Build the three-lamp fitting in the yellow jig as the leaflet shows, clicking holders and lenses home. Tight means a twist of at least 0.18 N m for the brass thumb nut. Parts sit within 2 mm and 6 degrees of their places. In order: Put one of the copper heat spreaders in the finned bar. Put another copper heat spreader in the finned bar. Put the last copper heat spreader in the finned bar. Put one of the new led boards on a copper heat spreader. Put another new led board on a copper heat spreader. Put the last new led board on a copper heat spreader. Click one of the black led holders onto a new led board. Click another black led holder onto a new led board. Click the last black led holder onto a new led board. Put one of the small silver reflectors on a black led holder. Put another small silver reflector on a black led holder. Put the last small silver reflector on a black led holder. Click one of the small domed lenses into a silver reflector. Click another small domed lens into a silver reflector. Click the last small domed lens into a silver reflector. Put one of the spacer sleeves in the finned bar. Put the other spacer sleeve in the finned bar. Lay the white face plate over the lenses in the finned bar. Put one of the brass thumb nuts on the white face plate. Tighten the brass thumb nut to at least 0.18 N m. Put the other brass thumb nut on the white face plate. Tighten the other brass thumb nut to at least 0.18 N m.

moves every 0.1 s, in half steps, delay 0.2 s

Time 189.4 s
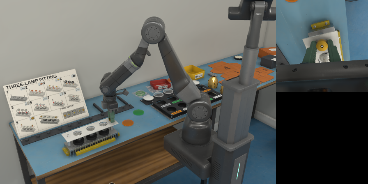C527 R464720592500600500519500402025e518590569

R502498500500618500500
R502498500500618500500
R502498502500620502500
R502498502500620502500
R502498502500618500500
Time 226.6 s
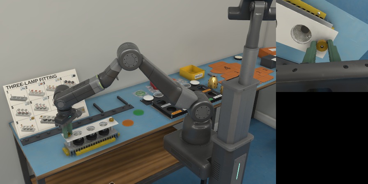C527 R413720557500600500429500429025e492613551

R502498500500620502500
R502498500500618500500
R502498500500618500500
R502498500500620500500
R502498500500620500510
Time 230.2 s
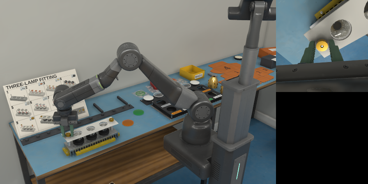C527 R413720557500600500596500528031e492613551

R502498502500380500500
R502498500500382500500
R502498500500390500489
R502498500500430500500
hold
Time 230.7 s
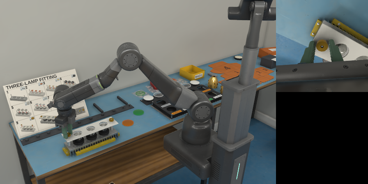C527 R413720557500600500518500598031e492613551

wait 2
R502498500500500500491
R502498500500508500500
R502498500500550502500
R502498500500594502500
R502498500500614500500
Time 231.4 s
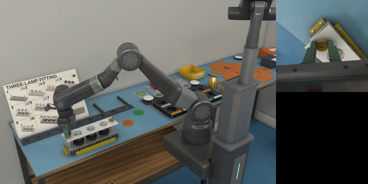C527 R413720557500600500515500599025e492613551

R502498500500618500500
R502498500500620500500
R502498500500620500500
R502498500500618500500
R502498500500618500500
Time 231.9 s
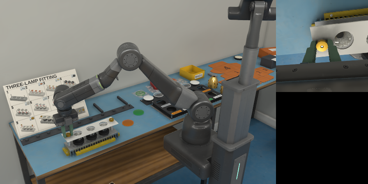C527 R413720557500600500594500533025e492613551

R502498500500620500500
R502498500500620500500
R502498500500618500500
R502498500500618500500
R502498500500620500500
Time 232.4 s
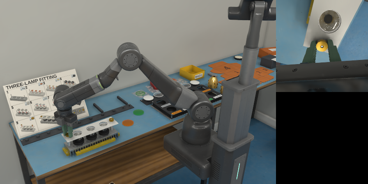C527 R413720557500600500563500422025e492613551

R502498500500620500500
R500498500500620500500
R500498500500618500500
R500498500500618500500
R500498500500620502500
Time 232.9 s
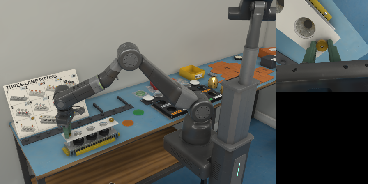C527 R413720557500600500467500406025e492613551

R500498500500620500500
R502498502500618500500
R502498502500618500500
R502498502500620500500
R502498502500620500500
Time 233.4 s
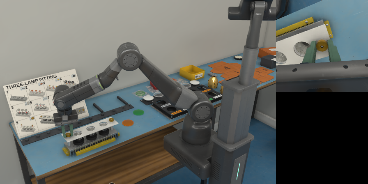C527 R413720557500600500401500489025e492613551

R502498502500618500510
R502498502500618500506
R502498502500612500500
R502498500500570500500
R502498500500524500500
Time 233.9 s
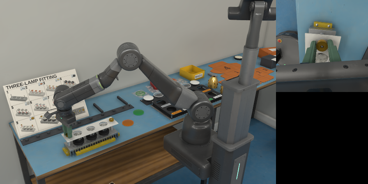C527 R413720557500600500446500584025e492613551

R502498500
hold
hold
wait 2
R502498500500450500500
R502498500500400500500
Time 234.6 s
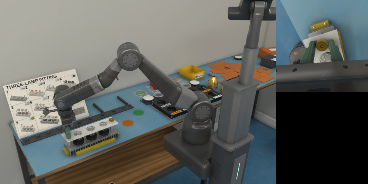C527 R413720557500600500465500594031e492613551

R502498500500384500500
R502498502500382500500
R502498502500380500500
R502498500500382500500
R502498500500382500500
